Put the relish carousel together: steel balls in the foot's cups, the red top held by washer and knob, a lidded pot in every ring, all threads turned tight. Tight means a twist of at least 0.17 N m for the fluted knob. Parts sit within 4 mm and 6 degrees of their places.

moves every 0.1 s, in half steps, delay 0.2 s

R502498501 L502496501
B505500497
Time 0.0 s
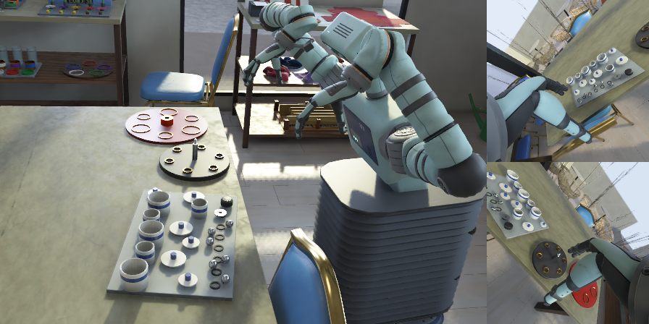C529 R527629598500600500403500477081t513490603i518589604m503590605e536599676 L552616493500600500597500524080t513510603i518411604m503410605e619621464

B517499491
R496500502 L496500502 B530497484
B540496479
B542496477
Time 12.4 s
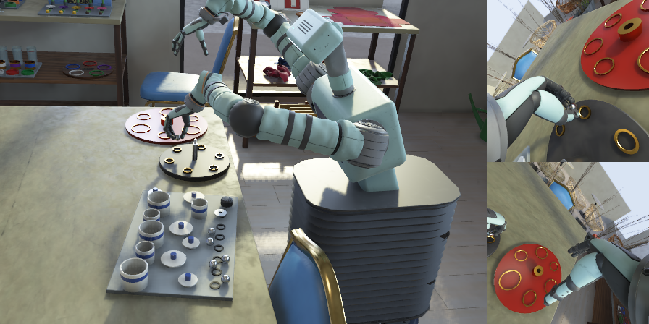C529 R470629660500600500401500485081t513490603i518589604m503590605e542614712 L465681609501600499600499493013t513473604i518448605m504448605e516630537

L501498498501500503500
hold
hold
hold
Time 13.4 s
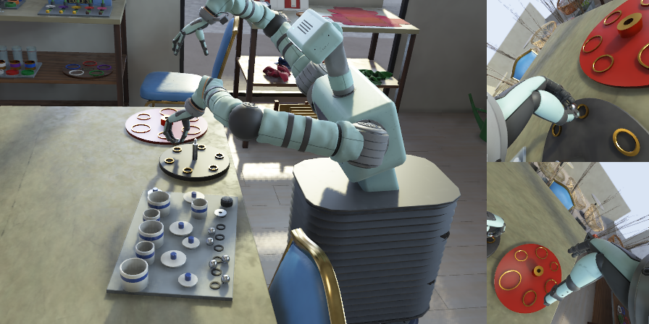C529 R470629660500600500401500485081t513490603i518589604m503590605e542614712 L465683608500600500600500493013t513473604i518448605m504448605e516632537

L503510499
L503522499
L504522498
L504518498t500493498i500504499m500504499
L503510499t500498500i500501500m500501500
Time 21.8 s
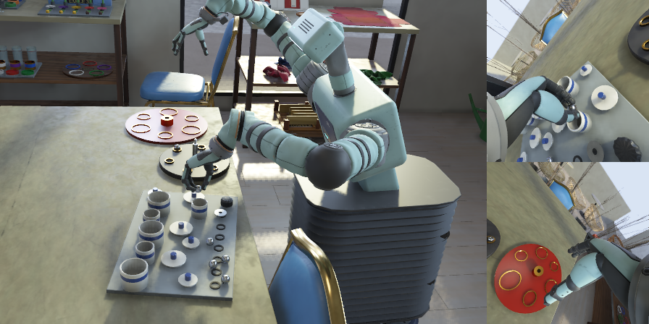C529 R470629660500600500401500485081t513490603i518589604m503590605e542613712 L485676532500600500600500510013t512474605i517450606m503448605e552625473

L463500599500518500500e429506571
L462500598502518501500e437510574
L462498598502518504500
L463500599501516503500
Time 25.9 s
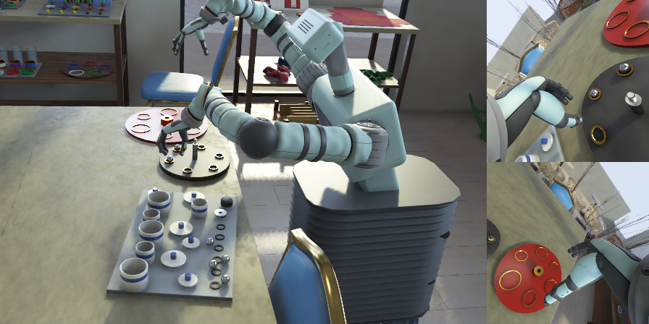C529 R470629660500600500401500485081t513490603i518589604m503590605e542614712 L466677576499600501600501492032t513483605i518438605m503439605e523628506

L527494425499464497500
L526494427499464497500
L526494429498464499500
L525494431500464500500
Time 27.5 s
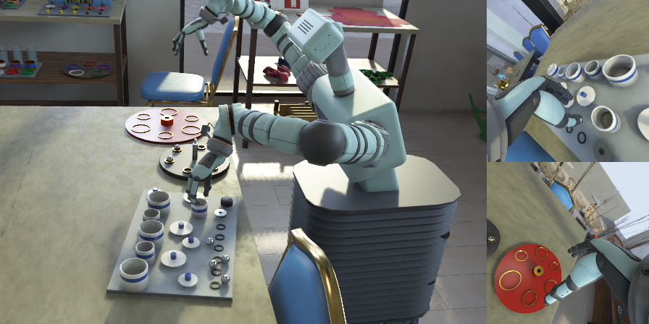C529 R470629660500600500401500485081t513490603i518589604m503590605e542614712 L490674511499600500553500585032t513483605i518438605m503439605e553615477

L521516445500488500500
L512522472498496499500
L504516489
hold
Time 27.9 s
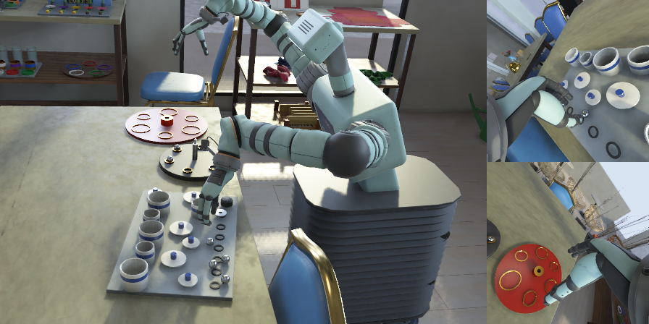C529 R470629660500600500401500485081t513490603i518589604m503590605e542614712 L496676494499600501538500593032t513483605i518438605m503439605e563617470

hold
hold
hold
hold
L501496503
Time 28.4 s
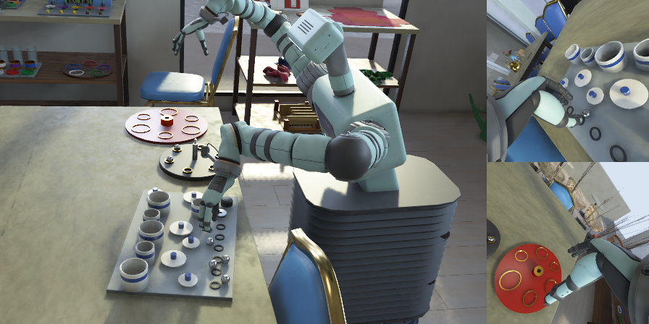C529 R470629660500600500401500485081t513490603i518589604m503590605e542614712 L496678493500600500537500593032t513483605i518438605m503439605e563618470

hold
hold
hold
L504514500
L504532500
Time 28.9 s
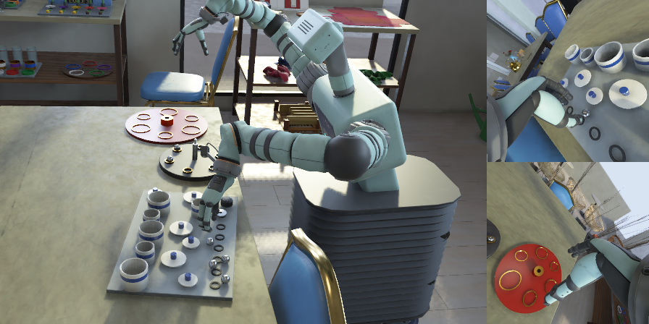C529 R470629660500600500401500485081t513490603i518589604m503590605e542614712 L496678493500600500537500593032t513483605i518438605m503439605e563618470

L503542499
L501544498t500496499i500503500m500503500
L503534499i500501500m500501500
L503522499t500492499i500503500m500501500
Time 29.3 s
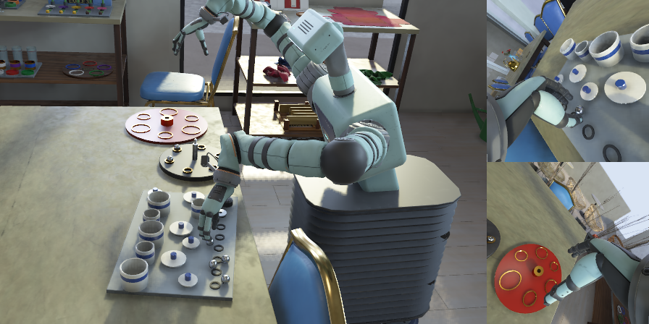C529 R470629660500600500401500485081t513490603i518589604m503590605e542614712 L496686493500600500537500593032t513483605i518439605m503439605e562620470

L503510499t499500500i500501500
Lt500498500i500503500m500502500
Lt500501500i500502500
Lt500498500m500501500
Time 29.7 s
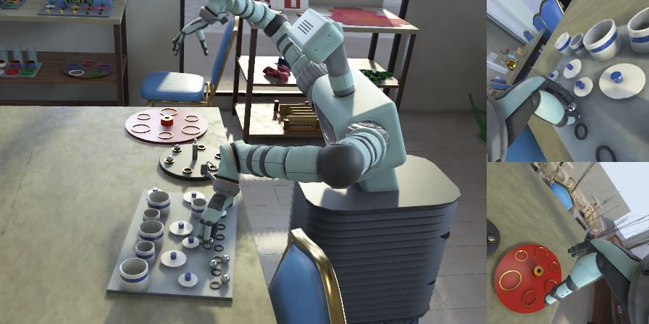C529 R470629660500600500401500485081t513490603i518589604m503590605e542614712 L496691493500600500537500593024t513478604i518442605m503441605e560623469

Lt500494499i500504499m500502500
Lt500497500i500505500m500505500
Lt500497500
Lt500503501i500498500m500505500
Li500498500m500505500
Lm500505500
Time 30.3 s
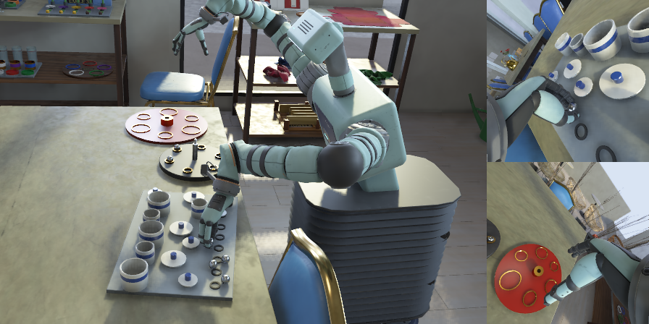C529 R470629660500600500401500485081t513490603i518589604m503590605e542614712 L496691493500600500537500593017t513475604i518446605m503446605e560623469

Lt500498500i500501500m501500500
Lt500493498i500504499m500500499
Li500503499
Lt500495499i500503499m500502499
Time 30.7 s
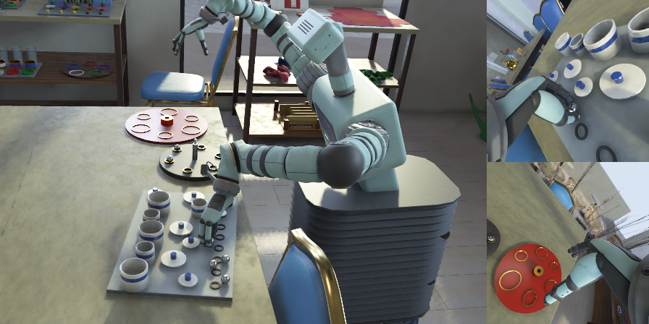C529 R470629660500600500401500485081t513490603i518589604m503590605e542614712 L496691493500600500537500593018t513477605i518445605m503449605e560623469

Lm500504499
Lt500495499i500504499
Lt500494499
hold
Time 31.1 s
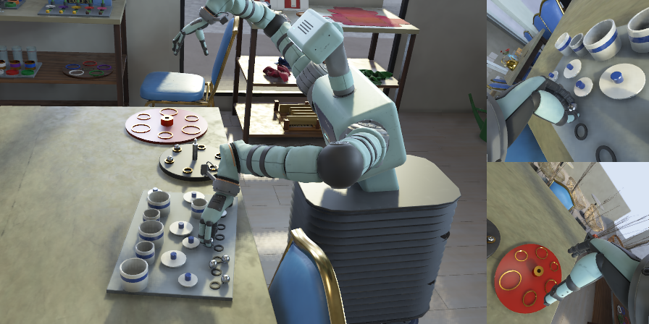C529 R470629660500600500401500485081t513490603i518589604m503590605e542614712 L496691493500600500537500593014t513475604i518447605m503448605e560623469

L502494501t501493499
L501474505t501493498
L502454513
L500446539500504500500
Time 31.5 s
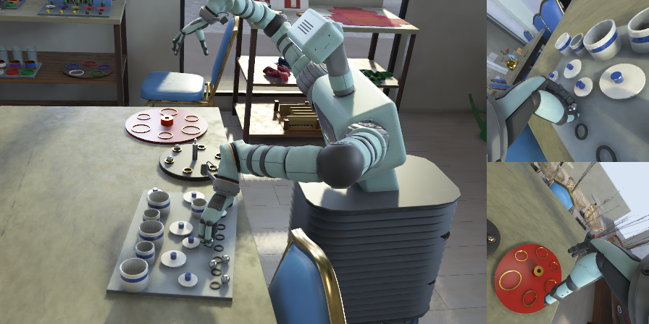C529 R470629660500600500401500485081t513490603i518589604m503590605e542614712 L496690493500600500537500593014t513474605i518447605m503449605e560623469

L494444571500508500500e463470531
L493456594500514500500e452464541
L494470604500520500500
L492480605500526500500t499493498i499504499m501504498
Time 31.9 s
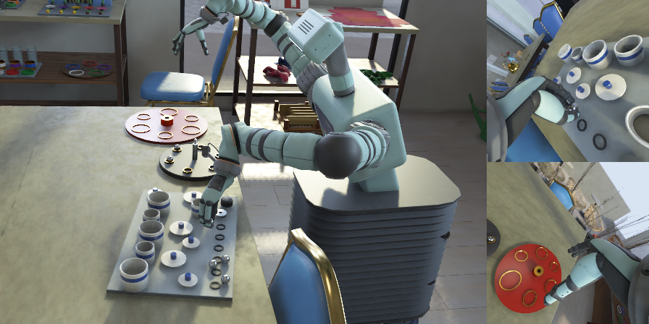C529 R470629660500600500401500485081t513490603i518589604m503590605e542613712 L495680502500600500540500592013t513474604i518447605m503449605e557617473

L492482605502530501500
L494482606503530499500t500492498i499505499
L493482608503532499500t500490498i500506499m500505499
L492484605502536501500t500490497
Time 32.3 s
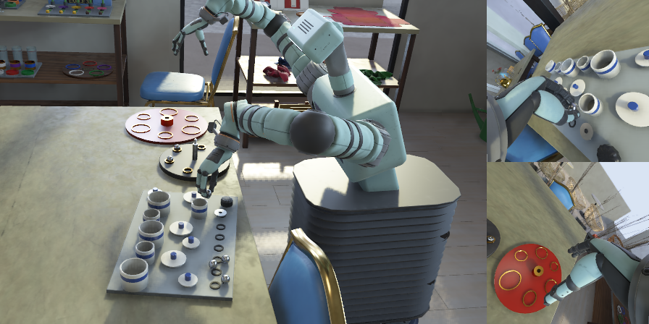C529 R470629660500600500401500485081t513490603i518589604m503590605e542613712 L493675525500600500557501582013t513474604i518447605m503449605e545612484

L492484605502538501500m500505498
L492482605502536501500
L492482605502536501500
L492482605502538501500e461518561
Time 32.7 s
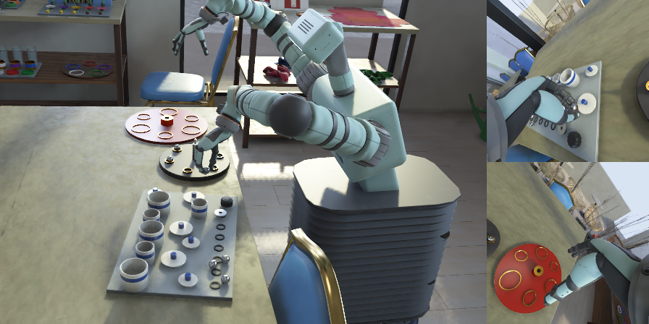C529 R470629660500600500401500485081t513490603i518589604m503590605e542613712 L490672549500600500577500564013t513474604i518448605m503449606e535609497

L492482605502538501500e462526559
L492484603502536501500e466524564
L491484604503534499500
L492484605503534499500
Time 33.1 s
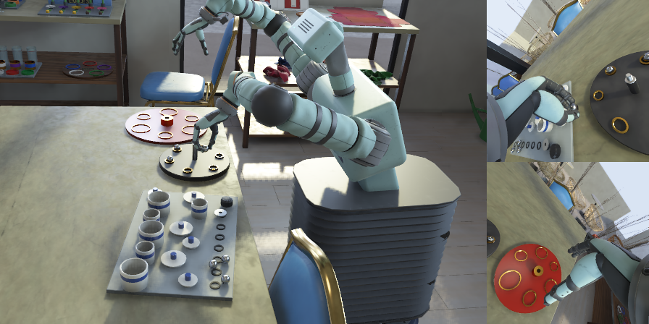C529 R470629660500600500401500485081t513490603i518589604m503590605e542613712 L488669574500600499591500540013t513474604i518448605m503449605e527610511

L492490605502532501500
L492504603502528501500
L491522595503524502500
L493546573503520502500
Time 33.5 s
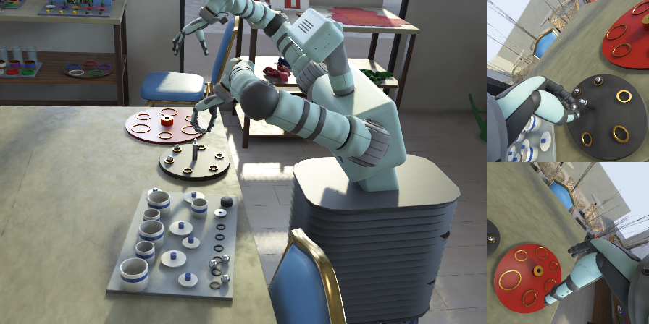C529 R470629660500600500401500485081t513490603i518589604m503590605e542613712 L485666598501600499599499516013t513474604i518448605m503449605e521614528

L495566546502514501500
L498564520502508501500
L501546503
L501522498t500492498i499505498m501504498
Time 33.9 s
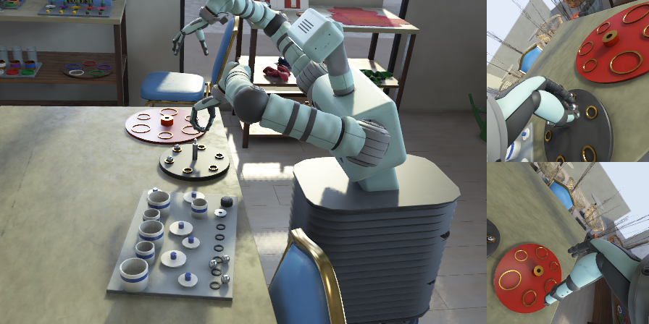C529 R470629660500600500401500485081t513490603i518589604m503590605e542613712 L484676615501600500600499501013t513474604i518448605m503449605e518624541

Lt500493499i499504499m501503499
L502498497
Lt500493498i500503499m500503499
L501500498
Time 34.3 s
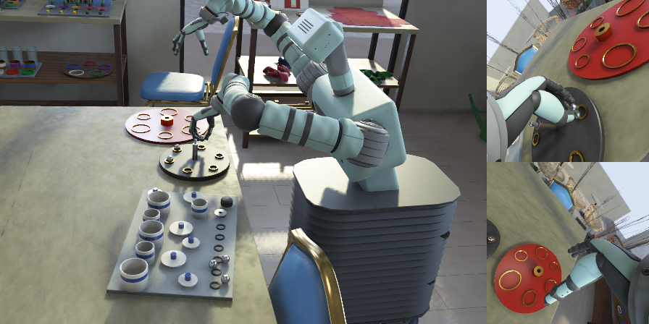C529 R470629660500600500401500485081t513490603i518589604m503590605e542613712 L483683615501600500600499500013t513475605i517448605m504449605e517628541

L499510497
L500518496
L500520496
L502518497t500495499i500503499m500503499
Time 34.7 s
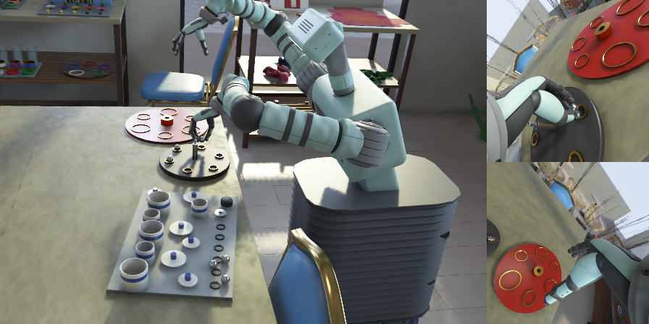C529 R470629660500600500401500485081t513490603i518589604m503590605e542613712 L483684615501600500600499500014t513475604i518448605m504449605e517629541

L504512498t500498500i500501500m500501500
Lt500501500i500499500m500499500
Lt500501500i500498500m500498500
L501500498t500502500i500498500m500497500
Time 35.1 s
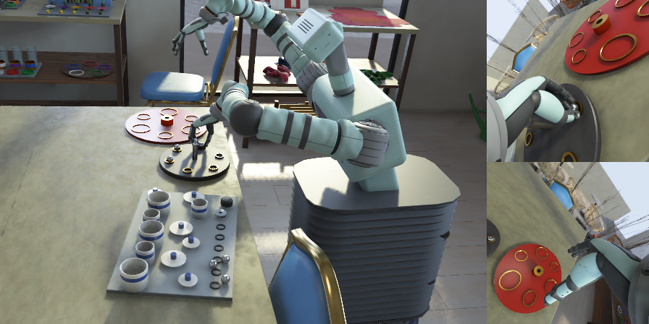C529 R470629660500600500401500485081t513490603i518589604m503590605e542613712 L483689615500600500600500500014t513475605i518448605m503449605e516632541

Lt500502500i500497500m500497501
Lt500505500i500494500m500491501
Lt500506500i500494500m500487501
Lt500504500m500486501
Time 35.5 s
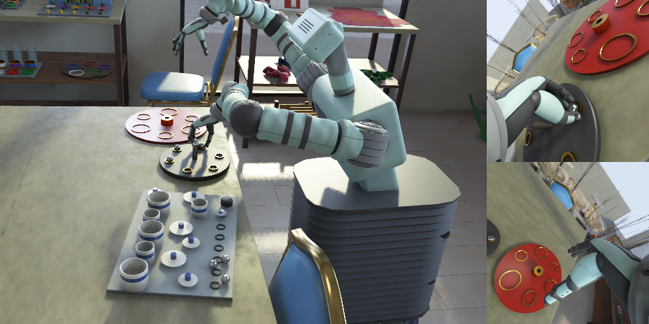C529 R470629660500600500401500485081t513490603i518589604m503590605e542613712 L483689615500600500600500500018t513478605i518445605m503449604e516632541

Lm500494500
L503492499i500499500m500501500
L504470498
L503446495
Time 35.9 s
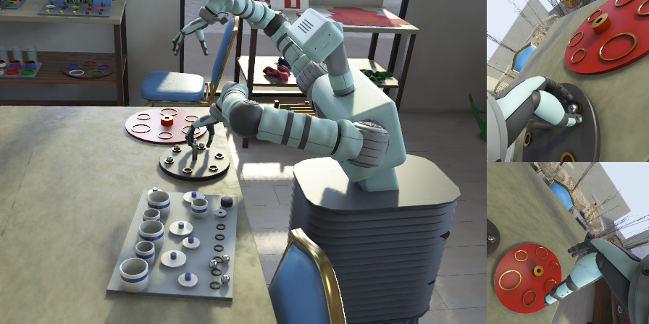C529 R470629660500600500401500485081t513490603i518589604m503590605e542613712 L483689615501600500600499500033t512483605i518439605m503435605e516632541

L504426481m500501500
L505416461
L509430435500502500500
L510450415
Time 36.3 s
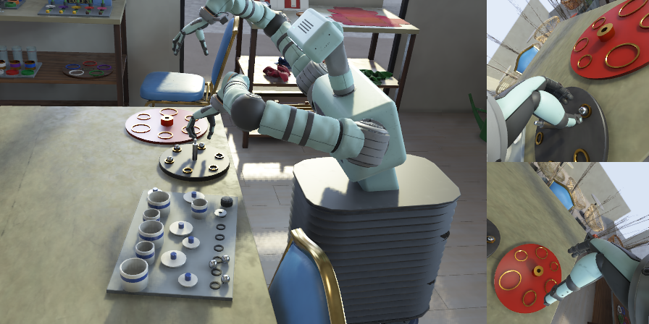C529 R470629660500600500401500485081t513490603i518589604m503590605e542613712 L483679613500600500600500500032t512483605i518439605m503438605e517626539

L511472401500502500500e512498407
L511488397
L512498395498502499500
L512502395498504499500
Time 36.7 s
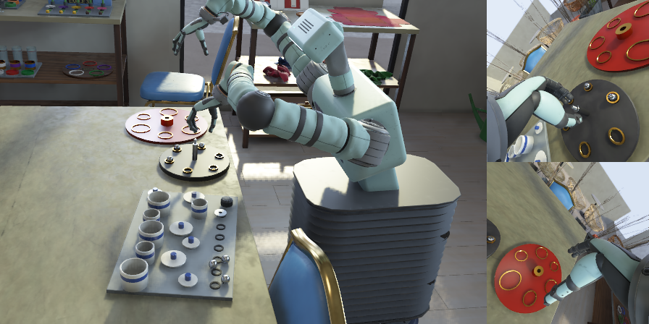C529 R470629660500600500401500485081t513490603i518589604m503590605e542613712 L485668596500600501600501498032t512483605i518439605m503438605e520620521

L512504395
L512504395498502499500
L513502393498502499500
L512504395498502499500
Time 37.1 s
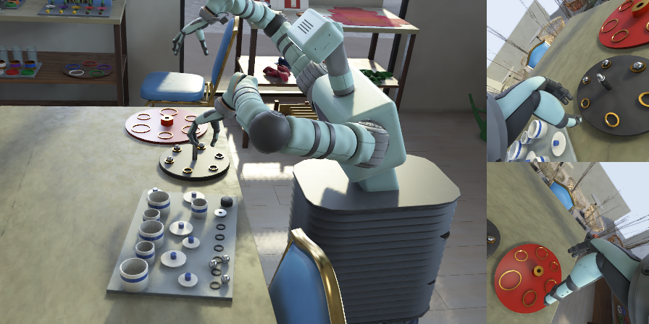C529 R470629660500600500401500485081t513490603i518589604m503590605e542613712 L488668573499600501600501496032t512483605i518439605m503438605e528622498

L512502395500504500500
L512502395
L511502397498502499500
L511502397498504499500
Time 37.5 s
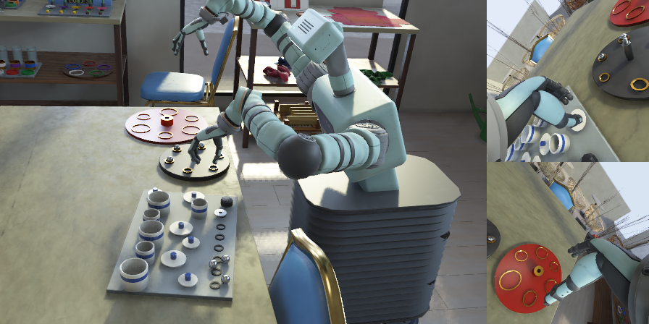C529 R470629660500600500401500485081t513490603i518589604m503590605e542613712 L490669550499600501600501494032t512483605i518439605m503438605e544626478

L511502397
L513502398500502500500
L513502398500504500500
L511502397
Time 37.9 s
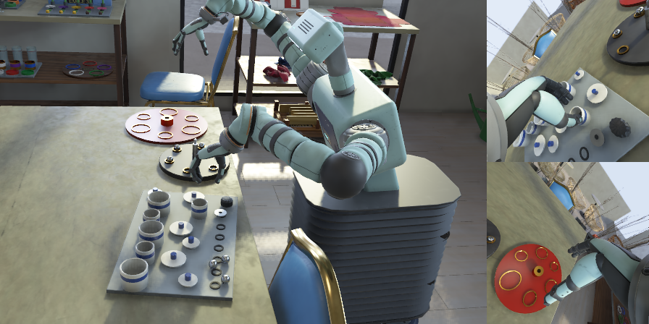C529 R470629660500600500401500485081t513490603i518589604m503590605e542613712 L493671526500600500600500491032t512483605i518439605m503438605e565627466

L510502399498502499500
L512502400
L513502398500502500500
L513502398
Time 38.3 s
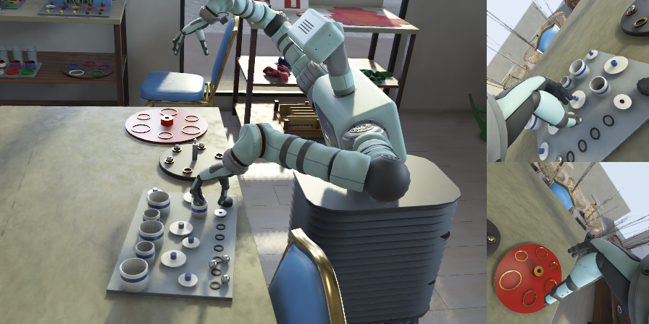C529 R470629660500600500401500485081t513490603i518589604m503590605e542613712 L496672503500600501599500489032t512483605i518439605m503438605e583625463

L511508404497502501500
L510512417
L507520446
L505526473
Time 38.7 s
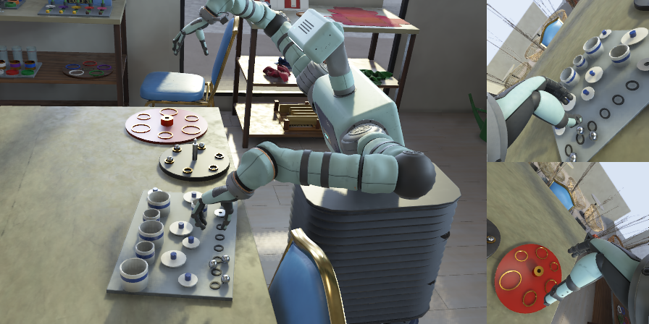C529 R470629660500600500401500485081t513490603i518589604m503590605e542613712 L499673481499600501599501488032t512483605i518439605m503438605e594622463

L502516489
hold
hold
hold
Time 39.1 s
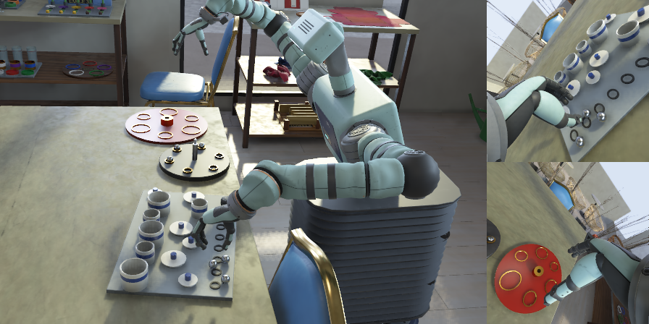C529 R470629660500600500401500485081t513490603i518589604m503590605e542613712 L499678473500600500599501488032t512483605i518439605m503438605e595622463

hold
L502514501
L502532501
L503540499
L503544499t500496500i500502500m500503500
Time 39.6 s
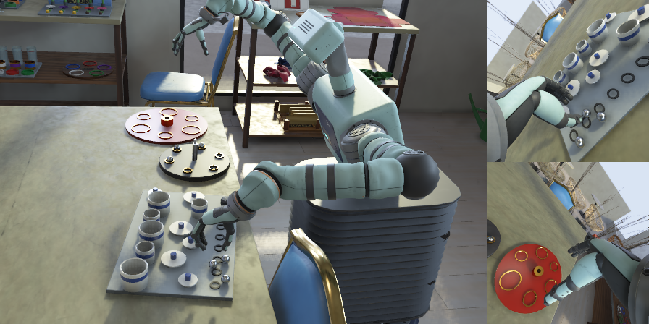C529 R470629660500600500401500485081t513490603i518589604m503590605e542613712 L499680473499600500599501488032t512483605i518439605m503438605e595622463

L502534501t500497499i500501500m500501500
L503522502t501492498i500504499m500502499
L503510502t500498500i500503500m500503500
L502500501t500497500i500501500m500501500
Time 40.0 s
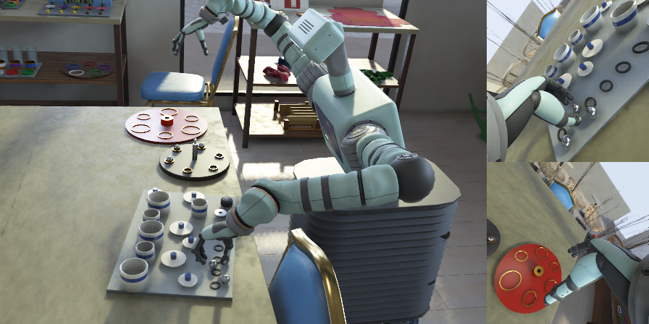C529 R470629660500600500401500485081t513490603i518589604m503590605e542613712 L499689473500600500599500487028t512481605i518440605m504440605e593624462

Lt500495499i500503500m500502500
Lt500498500i500503500m500504500
Lt500498500i500503500m500505500
Lt500499501i500503500m500505500
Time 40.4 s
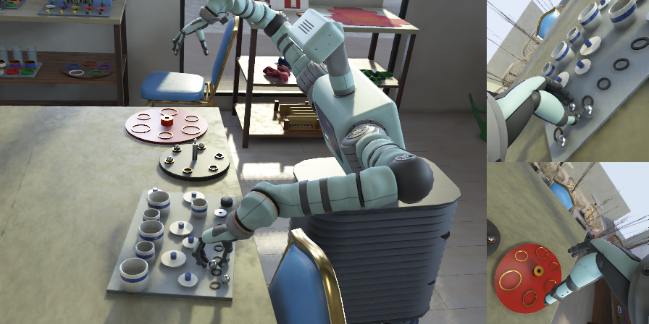C529 R470629660500600500401500485081t513490603i518589604m503590605e542613712 L499691473500600500599501488021t513476604i518443605m504442605e593624462

Lt500498500i500503500m500505500
Lt500502500i500499500m500503500
Lt500497499i500501500m500500499
Lt500492498i500503499m500501499
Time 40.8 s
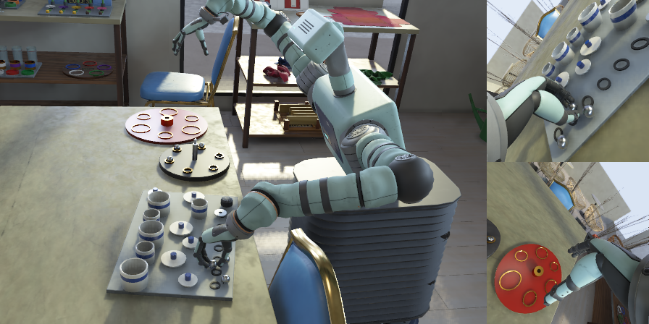C529 R470629660500600500401500485081t513490603i518589604m503590605e542613712 L499691473499600500599501488015t513475604i518446605m504447605e593624462

hold
Lt500495499
hold
hold
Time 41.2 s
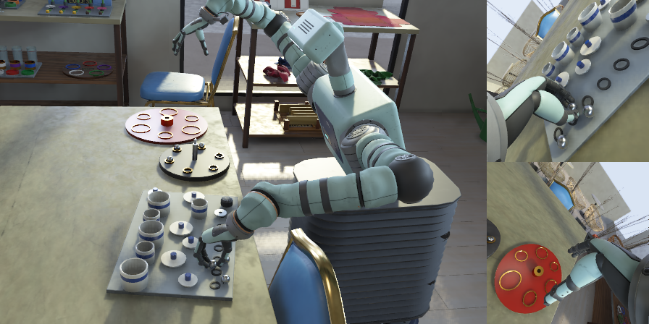C529 R470629660500600500401500485081t513490603i518589604m503590605e542613712 L499691473500600500599500488014t513473604i518446605m503447605e593624462

L500474504t501494498i499504499m500503499
L499452513
L494446541500502500500
L486450573
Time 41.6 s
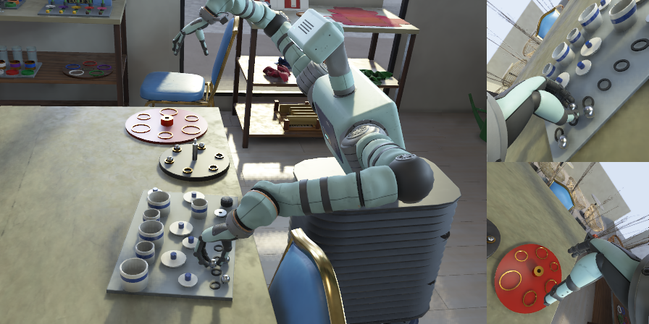C529 R470629660500600500401500485081t513490603i518589604m503590605e542613712 L499689473500600500599500488014t513473604i518446605m503447605e593624462

L483464595500502500500
L480478602500504500500t500493498i500505499
L478486606t500492498i500506499m500503499e433518502
L480490607502504501500t500491498m500504499e426516507
